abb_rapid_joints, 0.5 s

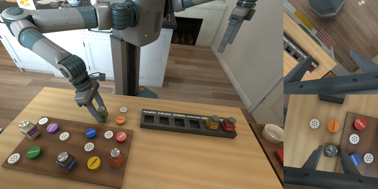R joints 86 116 -100 125 -89 65 -30, 294 -580 55, 20 15 -97, 59 -81 0, 57. L joints 112 12 -90 86 -69 96 -105, 586 -17 318, 0 0 -100, 0 100 0, 128. Torso joints 618. Base. Camera 703 -800 593, -45 58 -68, 75 65 5
T_ROB_R: MoveAbsJ [86.1,116.2,-99.7,124.9,-88.8,65.1,-29.6], vmax, fine, tool0;
T_ROB_R: g_MoveTo 56.6;
T_ROB_L: MoveAbsJ [111.6,12.3,-89.8,85.7,-69.3,96.2,-105.4], vmax, fine, tool0;
T_ROB_L: g_MoveTo 128.0;
Set_torso [618.3];
Set_base [0.0,0.0,0.0];

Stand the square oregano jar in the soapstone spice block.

T_ROB_R: MoveAbsJ [81.4,107.2,-93.8,127.1,-95.4,78.7,-16.0], vmax, fine, tool0;
T_ROB_L: MoveAbsJ [111.6,12.3,-89.8,85.9,-69.2,96.2,-105.3], vmax, fine, tool0;
